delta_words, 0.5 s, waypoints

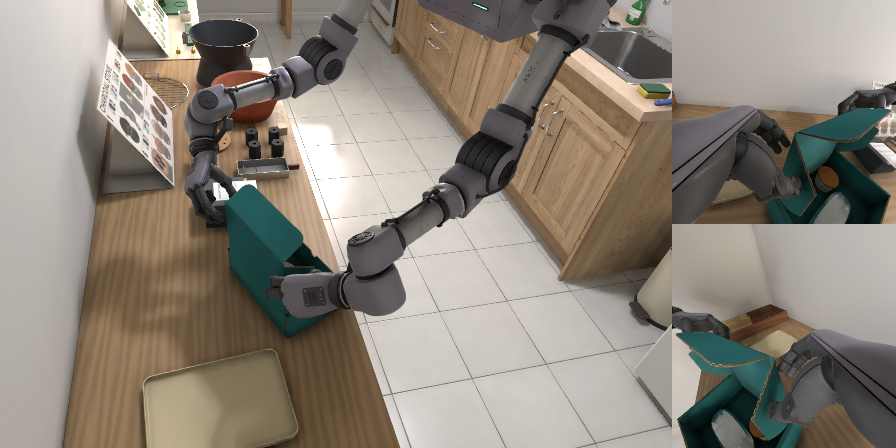R -182 756 866, 63 67 -39, -53 1 -85, 42, tips 14 18 124, 23 75 125, 5 75 125, -11 40 66, -27 37 59. L -25 756 668, -23 67 70, 95 0 32, 43, tips 15 -18 125, 23 -76 125, 5 -75 125, -11 -40 66, -27 -37 60. Base. Camera 1748, 5 67 74, 100 -8 0

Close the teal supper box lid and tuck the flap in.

R right 25 near 5 tipnear 2 tipleft 3 open 1t500501500i500500500m500499500r500500499l500500499 L down 5 away 25 tipnear 2 tipleft 2 close 1t500500500i500500500m500501500r500500500l500500500 B500500500
